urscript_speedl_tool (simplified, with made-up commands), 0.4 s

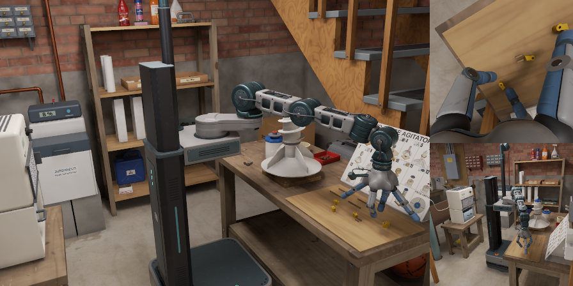R 533 645 1141, 0 100 0, 72 0 69, 33, tips 0 -26 157, 124 0 138, 0 26 158, -124 0 138. Base. Camera 712, -1 31 95, 100 5 0

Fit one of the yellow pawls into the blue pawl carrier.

speedl(in_tool([0.000, 0.001, -0.001, 0.00, 0.00, 0.00]), a=5)
rq_move(203)
set_thumb([0.000, 0.000, 0.000])
set_index([0.000, 0.000, 0.000])
set_middle([0.000, 0.000, 0.000])
set_ring([0.000, 0.000, 0.000])
set_base([0.045, 0.000, -0.017])
